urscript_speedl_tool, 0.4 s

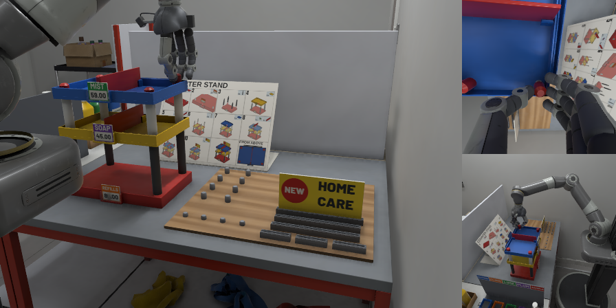R -155 155 1143, 2 100 5, 33 -6 94, 21, tips 0 -21 176, 30 19 177, 0 24 179, -30 20 177. Base. Camera 491, 0 33 94, 100 1 0

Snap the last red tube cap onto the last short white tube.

speedl(in_tool([0.001, 0.000, 0.009, 0.00, 0.00, 0.00]), a=5)
rq_move(245)
set_thumb([0.000, -0.005, 0.000])
set_index([0.000, 0.003, 0.000])
set_middle([0.000, 0.003, -0.002])
set_ring([0.000, 0.003, 0.000])
set_base([0.000, 0.000, 0.000])
